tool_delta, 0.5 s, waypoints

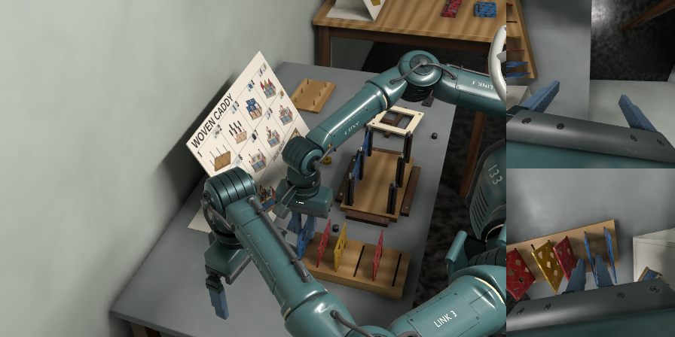R 46 873 840, 1 100 1, -93 0 37, 19. L -73 739 594, 0 100 0, -55 0 -84, 110. Base. Camera 954, -5 63 77, 100 8 0

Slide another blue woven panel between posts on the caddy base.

R500500503499501500481 L500500500 B500500500
